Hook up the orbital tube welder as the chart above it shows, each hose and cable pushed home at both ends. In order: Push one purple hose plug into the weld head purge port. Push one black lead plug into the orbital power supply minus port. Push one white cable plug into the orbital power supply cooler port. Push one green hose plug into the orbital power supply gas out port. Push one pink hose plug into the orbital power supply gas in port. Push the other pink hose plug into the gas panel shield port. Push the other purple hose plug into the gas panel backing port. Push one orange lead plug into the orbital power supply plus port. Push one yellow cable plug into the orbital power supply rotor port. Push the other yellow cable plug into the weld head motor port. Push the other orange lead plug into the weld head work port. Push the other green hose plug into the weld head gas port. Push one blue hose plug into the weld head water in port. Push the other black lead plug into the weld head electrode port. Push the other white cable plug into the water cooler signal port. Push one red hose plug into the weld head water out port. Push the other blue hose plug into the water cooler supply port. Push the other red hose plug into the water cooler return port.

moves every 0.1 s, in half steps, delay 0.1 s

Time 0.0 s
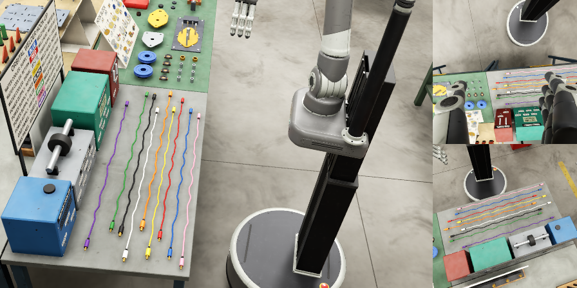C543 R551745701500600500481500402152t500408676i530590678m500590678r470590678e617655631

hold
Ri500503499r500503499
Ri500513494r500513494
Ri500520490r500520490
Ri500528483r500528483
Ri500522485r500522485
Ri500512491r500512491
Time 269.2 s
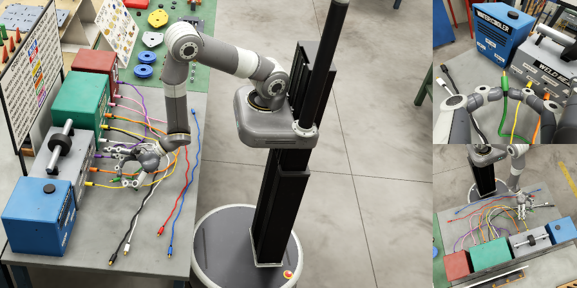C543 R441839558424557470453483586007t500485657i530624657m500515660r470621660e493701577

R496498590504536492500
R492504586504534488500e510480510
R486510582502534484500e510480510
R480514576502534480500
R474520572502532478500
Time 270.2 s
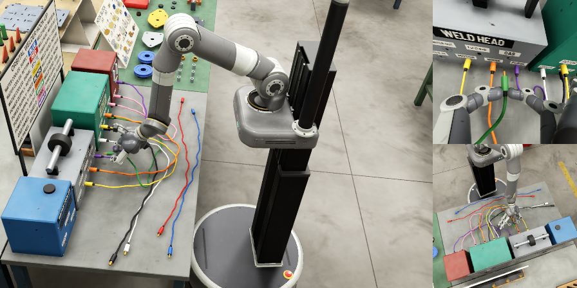C543 R427850600437577513504487599007t500484658i530624657m500515660r470621660e491699587

R456528512
R470514504
R486506500
hold
hold
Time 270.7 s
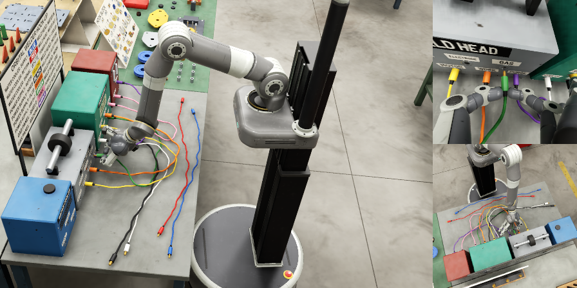C543 R417856602438577513504486599007t500484658i530624657m500515660r470621660e485707589

hold
R496498496500508498500
R492496492500514498500
R490496492500512498500
R490498496502508500500
R490498500502504500500
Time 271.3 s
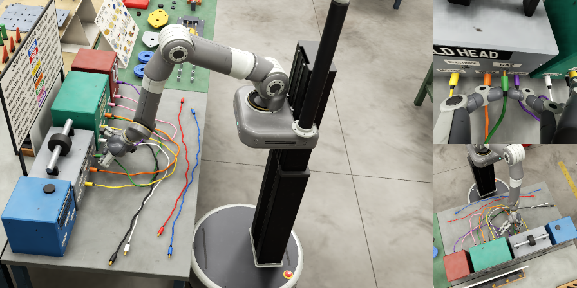C543 R416856601440578518512487598007t500484658i530624657m500515660r470621660e487707584

R490500502
R488500500
R488500500
R486498500
R486498500
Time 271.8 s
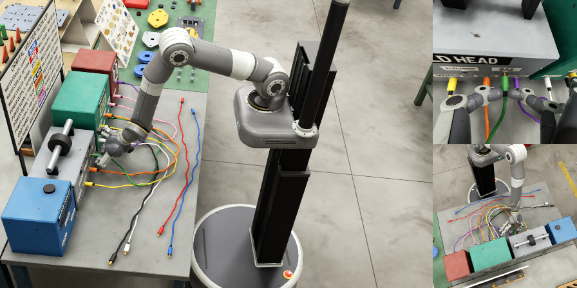C543 R414856601440578519513486598007t500484658i530624657m500515660r470621660e487709581

hold
hold
R492498502
Rt500509495i500501499m500485492
R494498502t500501500i500501500m500498500r500501500
R496498502t500499500m500501500r500501500
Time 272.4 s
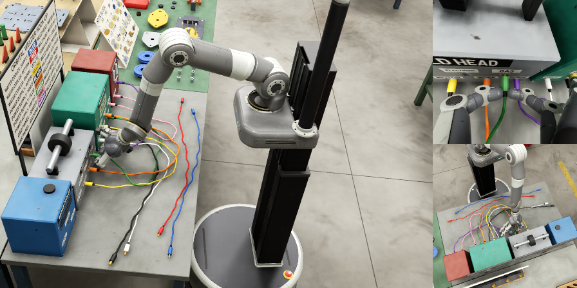C543 R413856601440578519513486598007t500484658i530624657m500515660r470621660e487709581

R500500500500498502500t500497500i500499501m500503500
R506502502500496502500
R514504502500494504500t500497500
R514504502500492506500r500501499
R514504502500492504500r500502498
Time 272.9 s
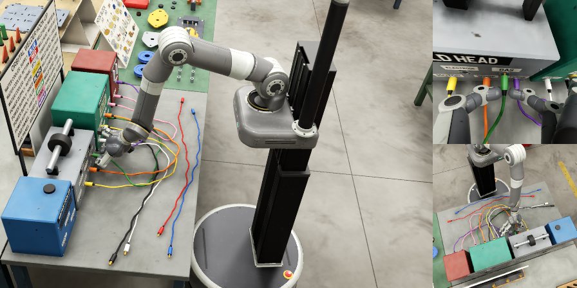C543 R414856602438576518511486598012t500481658i530624657m500517660r470622660e486709584

R510504502500494504500
Rr500503497
Rr500504496
hold
Rr500505496
Rt500505500m500495500r500504497
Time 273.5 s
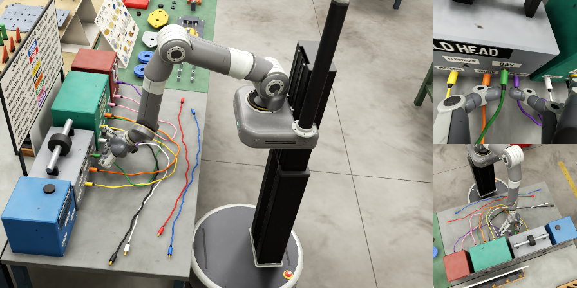C543 R416857602435575515507486599013t500480658i530624657m500517660r470621660e485709587

R500502500
Rm500495500
Rt500504500m500495500
Rt500504500m500495500
Rt500504500m500495500
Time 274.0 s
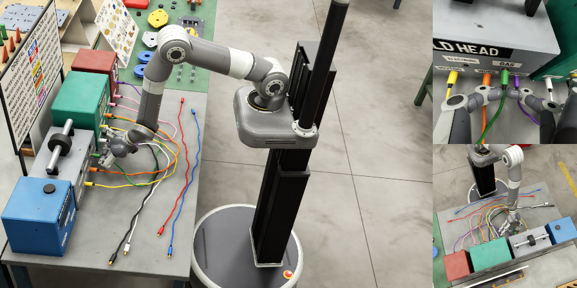C543 R416857602435575515507486599003t500485658i530624657m500512660r470623658e485710587

Rt500501499m500494499
R500498500t500503498m500494497r500501499
R498496500t500510493i500495504m500484489r500498502
R494494500t500517489i500493506m500475482r500495504
R488494502t500519488i500492506m500472479r500492507
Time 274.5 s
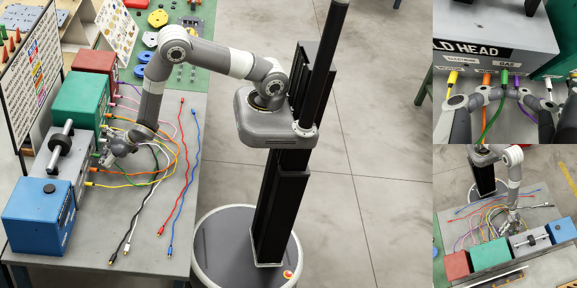C543 R416857602435575515507486599001t500485659i530623658m500510661r470622659e485709587

R482494502i500492506r500491507
R478494502i500492506r500493505
R472496502i500492505r500495504e500502496
R468496504i500492505r500495503e498506496
R468496504i500492505e498504500
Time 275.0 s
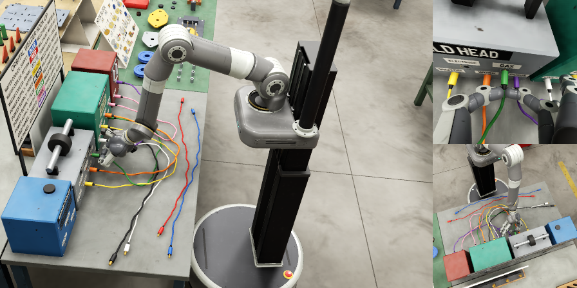C543 R415856602436575515507486599001t500486659i530611668m500510661r470611668e485709586

R472496502i500492505r500499501e498504500
R470496502500500502500i500492505e498504500
Ri500492504
hold
hold
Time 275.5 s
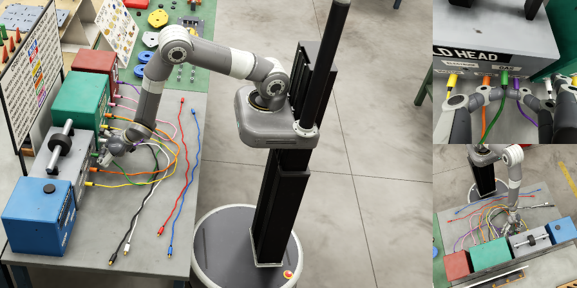C543 R415856602436575515507486599001t500486658i530599675m500510661r470606672e485709586

R472496502t500516489i500501499m500474481r500503498
R476494502t500505495i500512493m500488490r500505496
R480490502t500492499i500520488m500508497r500513490
R488480500t500485501i500521487m500516499r500512491
R508458498t500483503i500515490m500519501
R536442490t500490501i500511492m500512502
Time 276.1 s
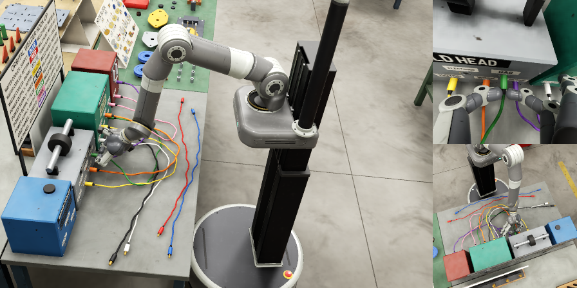C543 R412854602435575515507486599011t500481657i530614666m500515658r470612667e486708586

R558444470m500504501r500505496
R572462452500498500500t500500499i500503497r500505496
R572484442502486506500r500505496
R566498442502474512500i500503497r500505495
R560506442502468514500r500504496e496518482
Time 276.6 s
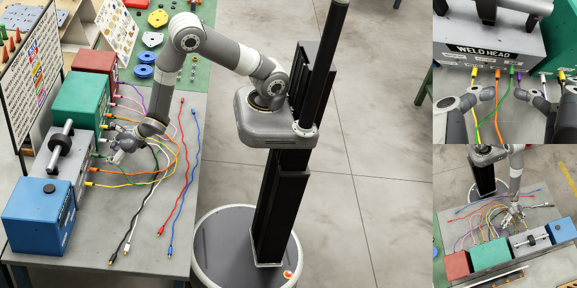C543 R428843593433573512503486599032t500471658i530622660m500527660r470620661e495695582

R558512442502468516500r500504496
R560514436498466518500r500503497
R560516434496466518500
R560518434496466516500
R562520430496464514500r500503497
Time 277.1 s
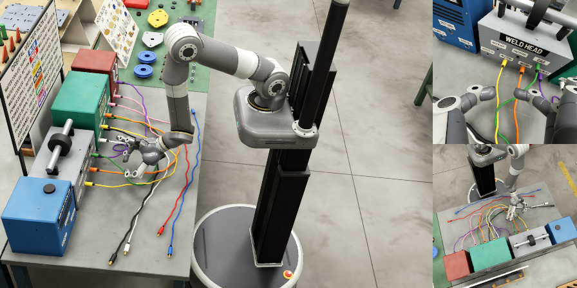C543 R444845576422562491475484595032t500471658i530622659m500527660r470619662e492703576

R564522426496462510500r500503497e482558476
R564524424496462508500r500506494e488554470
R566526424498462504500
R566526422500462500500
R564526422500462498500e508528462
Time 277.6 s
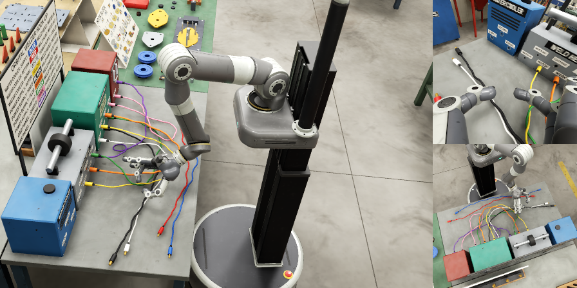C543 R462850555426556463445482582032t500471658i530623659m500527660r470618663e488717569

R562526422502464496500e518518452
R562526422504464492500e526508450
R558526424508464490500e534496450
R554526430510464490500e540490448
R552524434512466490500
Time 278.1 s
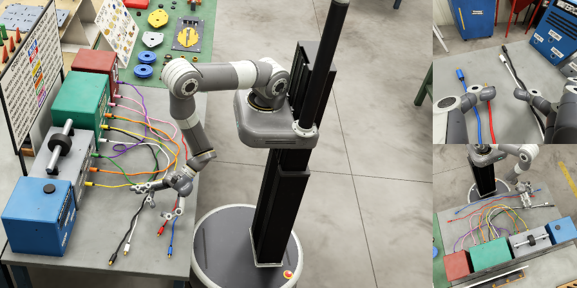C543 R479858532446561442420483557032t500471658i530623659m500527660r470619662e494721556

R550524436514468490500
R546522440516468490500
R536520450516470492500e542482464
R528518464512474492500e534488472
R518514476508482494500e520496484
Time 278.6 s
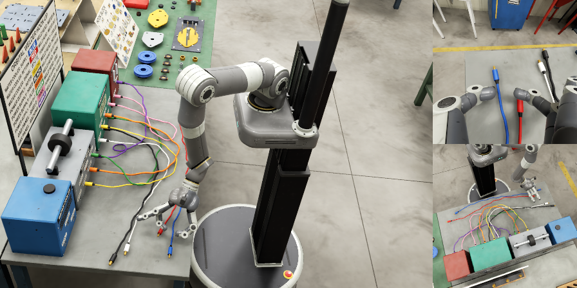C543 R493865515470572437405485528032t500471658i530623659m500527660r470619662e506718544

R508510486504490498500
R504504494
hold
hold
hold
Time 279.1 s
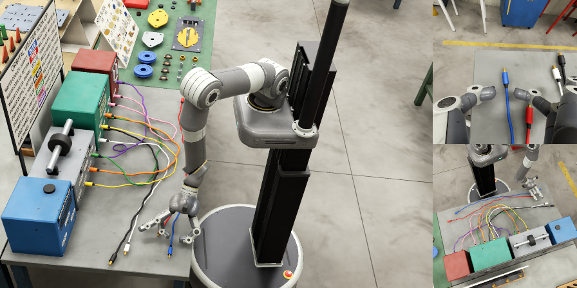C543 R496867512477575438403486519032t500471658i530623659m500527660r470619662e508718541

R496508488500498500500t500505500i500502498m500495500
R492516478
R490524474500496500500m500495500
R490530478500496500500t500503500m500495500
R494526486t500503500m500495500
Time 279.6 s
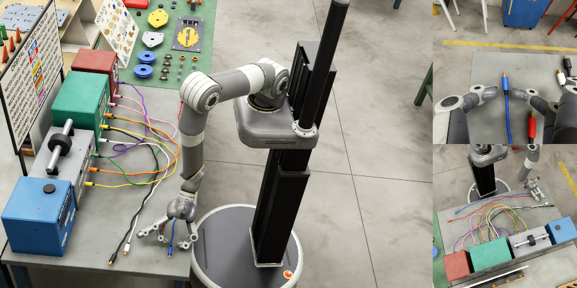C543 R494872507479575437402486516022t500476658i530622660m500522660r470619662e508721540

R498518494500498500500t500503500m500495500
R498508498t500503500m500495500
R498506502t500503501m500499500
Rm500501500
Rt500503501
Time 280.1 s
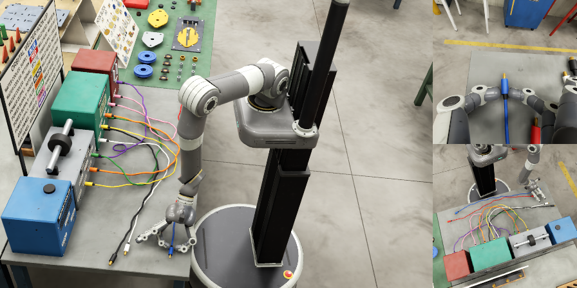C543 R494874505480575436402486515013t500480657i530622660m500516660r470619662e507724540

Rt500503501
Rt500504501
hold
Rt500503501
Rt500503501
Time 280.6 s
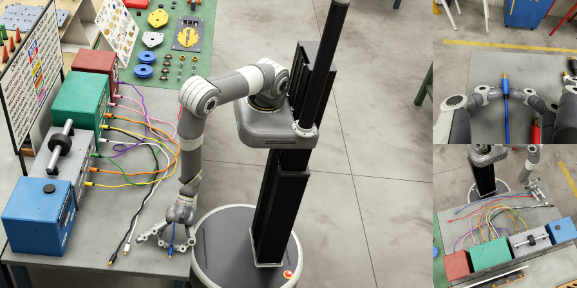C543 R494874505480575436402486515010t500484657i530622660m500518660r470619662e507724540

Rt500498500m500499499
Rt500504497i500501499m500489494r500503497
Rt500510493i500498502m500479488r500499500
Rt500515491i500494505m500474484r500496503
Ri500492506m500475485r500494505
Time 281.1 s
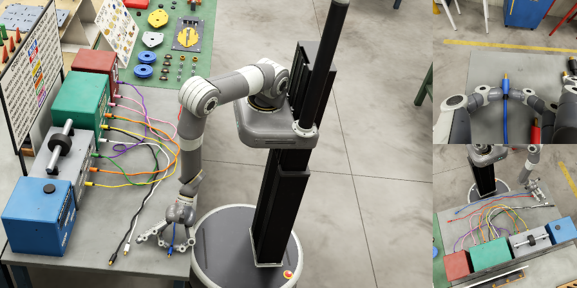C543 R494874505480575437402486515008t500485657i530620662m500516659r470618663e507724540

Rt500516490i500492506m500474484r500493505
Ri500493505r500493505
Ri500493505r500492505
hold
Ri500507495r500507494
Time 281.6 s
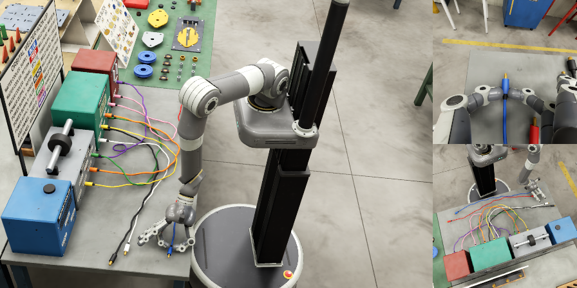C543 R493874506479575437402485515007t500485658i530609670m500515660r470615665e508724539

Rr500511490
Rr500513489
Ri500506495r500506495
Ri500506495r500500501
Ri500506495r500499501
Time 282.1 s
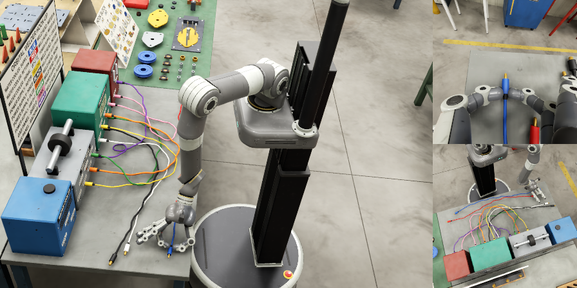C543 R493874505480575437402486515007t500485657i530617664m500516660r470627655e507724540

Rr500499501
hold
hold
hold
R500490502e508490496
R496472504500502500500
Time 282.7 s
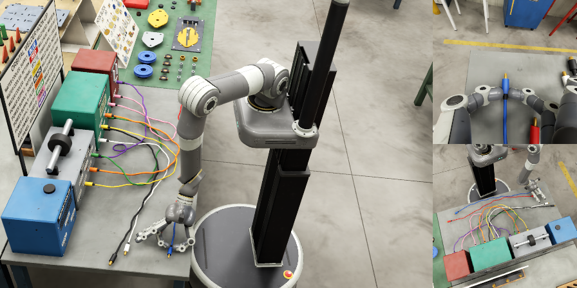C543 R493874505480575436402486515007t500485657i530622659m500516660r470625656e507724540

R482450512498508500500
R466438524496516502500
R456446530490522504500e492462526
R454462532486528506500
R452474536486532508500
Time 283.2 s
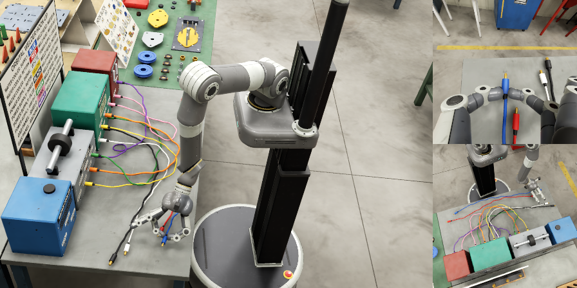C543 R487862510472572437405486526007t500485658i530622659m500515660r470625656e507714545

R448480540486534510500
R446486542486534510500
R442490542488536510500e474520520
R440492544492536510500e480518514
R440494544494536508500e482514514
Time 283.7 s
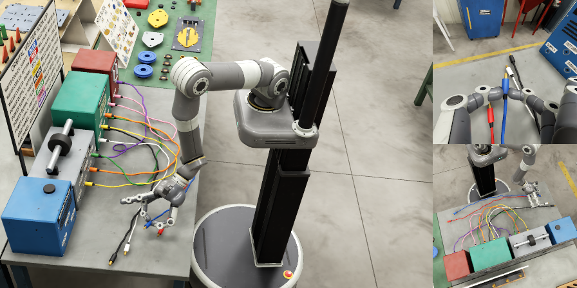C543 R471856521446561442419483557007t500485658i530622659m500515660r470625656e500716551

R438498544496536506500e486512512
R436502544498538504500e492508508
R438504544500538500500e496500506
R438504542502536498500e500496502
R438506542504536494500
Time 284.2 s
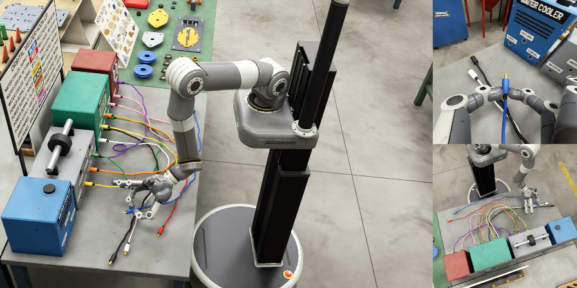C543 R453856534427557463445483582007t500485658i530622659m500515660r470625656e496718555

R438508540504536490500
R440510536504536488500
R442512532504536486500
R446514528504534484500
R448516526502532482500
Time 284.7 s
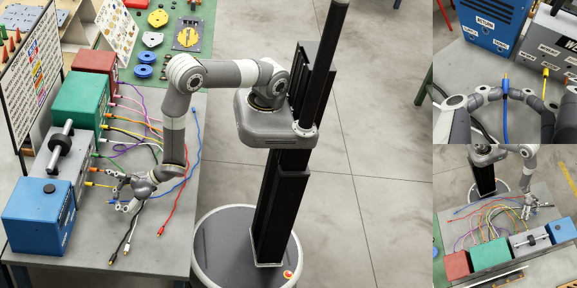C543 R436859545424565490474484595007t500485658i530622659m500515660r470625656e496716556

R450518522500532482500
R448518520500532482500
R448520514500526486500
R450520510500518490500
R460516506500510496500
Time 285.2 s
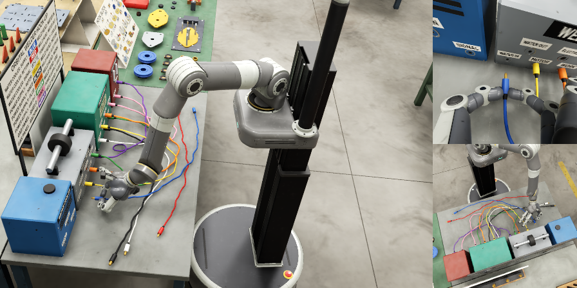C543 R422865552436576511500486599007t500485658i530622659m500515660r470625656e497718554

R472510502
R488506502
R496500502
hold
hold
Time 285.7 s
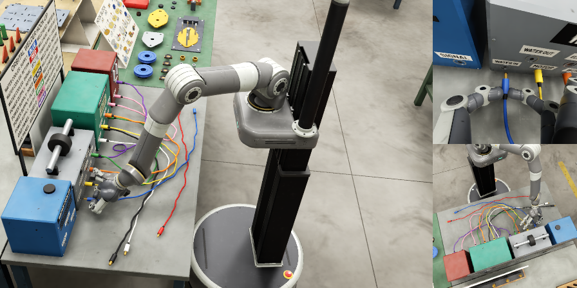C543 R415867552437577514504486599007t500485658i530622659m500515660r470625656e496723553

R494498498500502498500
R486498496
R484498496
R486498498500502500500
R488498500
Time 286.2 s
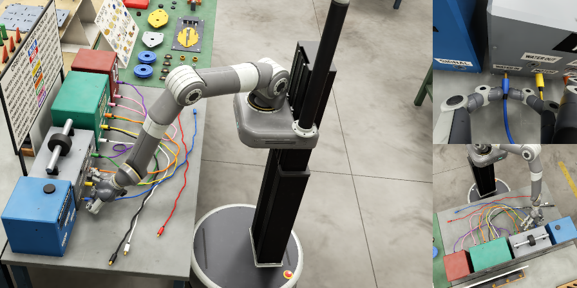C543 R413867552438577514506486599007t500485658i530622659m500515660r470625656e496724552

R488500500
R488500500
R486498502
R486498502500500500500
R484498502
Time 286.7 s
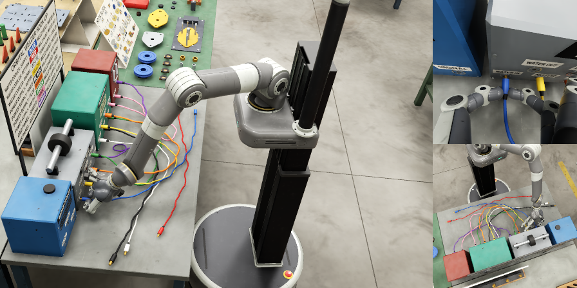C543 R410867552439578515506486599007t500485658i530622659m500515660r470625656e496725551

hold
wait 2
Rt500512492i500503497m500480488
R494498500t500504498i500501499m500493497
R498498500t500499500i500499500m500501500
R504500502500500502500t500498500m500502500
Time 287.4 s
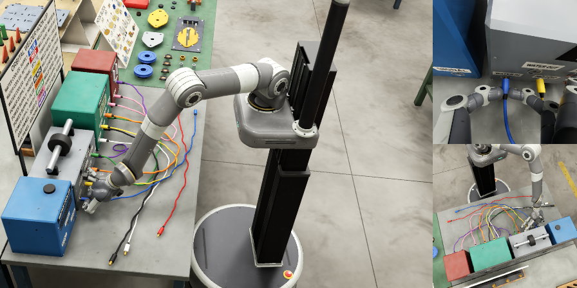C543 R410867552439578515506486599007t500485658i530622659m500515660r470625656e496726551

R512502502500500504500t500497500i500501499m500503500
R520504502500500506500t500496500m500501500
R520504502i500506495
R516504500500500504500
Ri500505495r500499500
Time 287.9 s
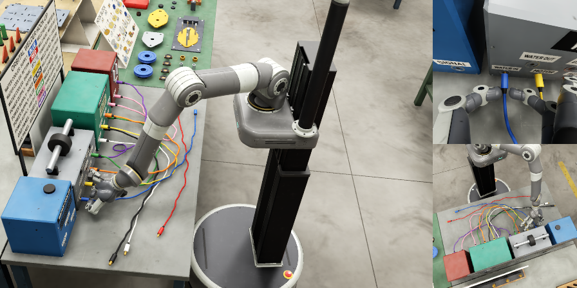C543 R413868552436576515507486599013t500481658i530619662m500517660r470625656e496725552

Ri500503497
hold
Ri500505496r500505496
Rr500505496
Ri500503497
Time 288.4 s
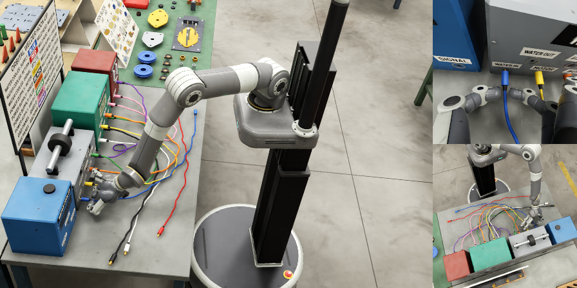C543 R414868552435575515507486599013t500481657i530622660m500517660r470620661e496725551

R502500502
hold
R500500502
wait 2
Rt500504500m500496500
R500502500t500505500m500495500
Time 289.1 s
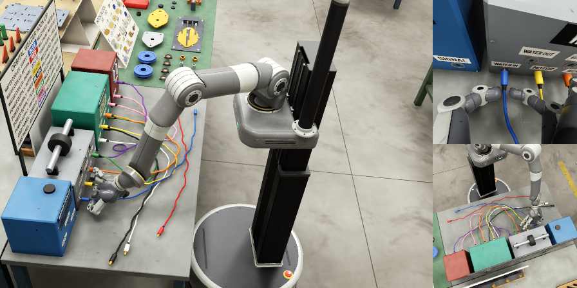C543 R414868552435575515507486599013t500481657i530624657m500517660r470625657e496725551

hold
Rt500504500m500495500
Rt500503500m500495500
Rt500503500m500495500
R500498500t500499500m500495500
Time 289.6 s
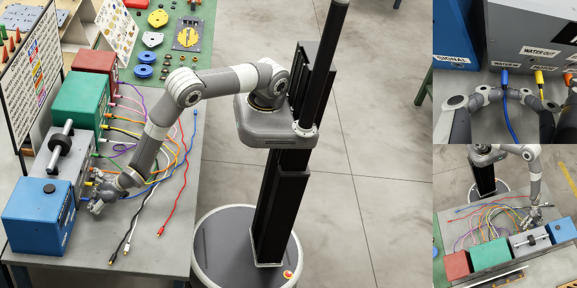C543 R414868552435575515507486599002t500486658i530624657m500511660r470625657e496725551

R498496500t500500499m500498499
R494494502t500507496i500497503m500489493r500498502
R490494502t500511494i500493506m500485490r500495505
R486496504i500493506r500493506
R480496504i500493505m500484490r500493506
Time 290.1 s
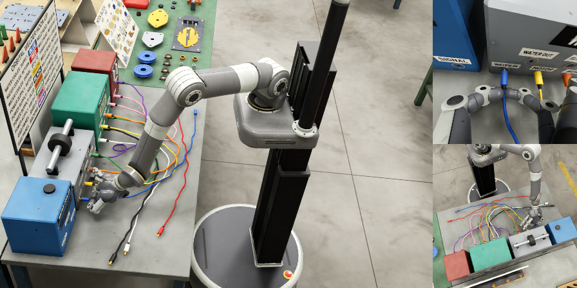C543 R414868552436575515507486599001t500485658i530622659m500510661r470623658e496725552

R476496506t500511494i500493505r500494505
R472496506i500493505m500483489r500495504
R470498506t500512494i500492505m500482489r500497502
R470498506
R476498506t500513493i500494504m500480488r500499500
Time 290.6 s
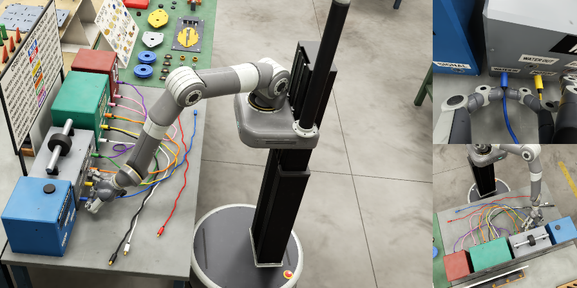C543 R412867552436575515506486599001t500485658i530611668m500510660r470614666e496725552

Ri500496503m500480487r500496503
Ri500496502m500479487r500494504
hold
Rt500511494m500483490r500498501
R478498508t500504498i500501500m500494497r500502499
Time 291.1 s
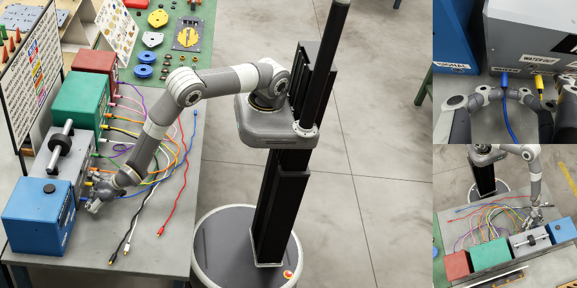C543 R412867552436575514506486599001t500485658i530603672m500510660r470608670e496725552

R480496508t500499500i500502499m500501500r500504498
R486492508t500498500m500502500
R492482506t500496500m500504500
R504458504t500495501m500505500
R526444498502500500500t500488500i500510494m500513500r500505496
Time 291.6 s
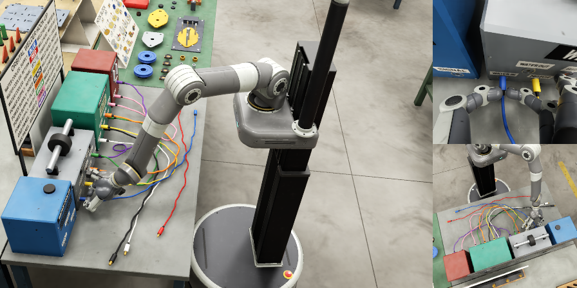C543 R411864553435575515507486599006t500483657i530605671m500512660r470612668e496724552

R534444488502488506500i500513491m500513500r500509493
R538460482502478512500t500492501i500514490r500509493
R534478478502472516500t500496500i500511492r500509493
R532488474502470518500i500508494
R534494468500470518500t500499500r500505496
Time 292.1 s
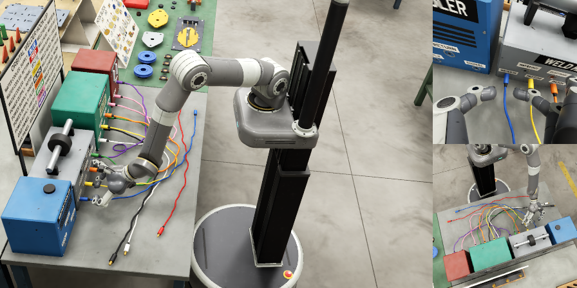C543 R419853549427568505491484598030t500472657i530622659m500526660r470620661e499712555

R534498462498468518500
R534502458496468516500
R536506454496466512500
R536512448498466508500
R536514446498466506500e494522494
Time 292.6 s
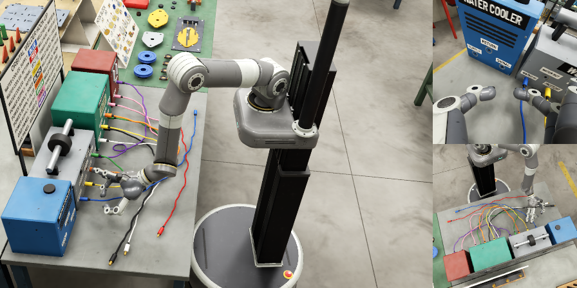C543 R429853537421557480464483592031t500471658i530624657m500526660r470624657e497714556

R536516442498464502500e496518494
R534518440500464498500
R532520438502466494500
R532522438504466490500
R530522440508466488500
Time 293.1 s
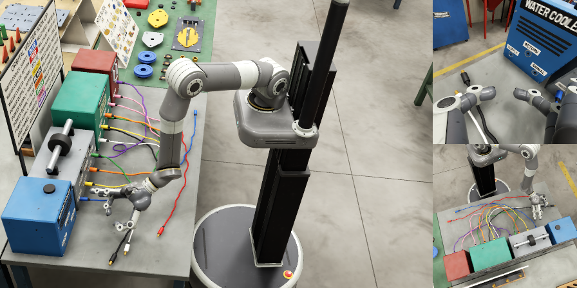C543 R439858519432558456437483575032t500471658i530624657m500526660r470625657e496719554

R528522442510468486500
R524522444512470484500e508496492
R522522448514470486500
R518520458512472488500
R514518470510476490500
